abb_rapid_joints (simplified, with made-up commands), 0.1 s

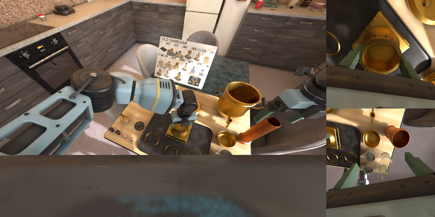R joints 129 85 -100 131 -82 96 -134, 332 -383 1053, 0 0 -100, -1 -100 0, 110. L joints 101 -6 -110 78 86 -70 93, 415 -95 839, 1 0 -100, 11 -99 0, 83. Torso joints 468. Base. Head 0 54. Camera 145 0 1377, 58 0 -81, 0 -100 0
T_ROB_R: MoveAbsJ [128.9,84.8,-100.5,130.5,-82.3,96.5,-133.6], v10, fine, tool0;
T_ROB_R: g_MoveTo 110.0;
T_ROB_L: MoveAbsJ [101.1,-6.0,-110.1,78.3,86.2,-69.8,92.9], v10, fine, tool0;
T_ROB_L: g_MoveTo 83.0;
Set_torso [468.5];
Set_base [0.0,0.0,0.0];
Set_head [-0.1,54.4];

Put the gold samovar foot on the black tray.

T_ROB_L: MoveAbsJ [100.9,-5.9,-110.2,78.3,86.1,-69.7,92.8], v20, fine, tool0;
T_ROB_L: g_MoveTo 106.0;
Set_base [-0.2,0.0,0.0];
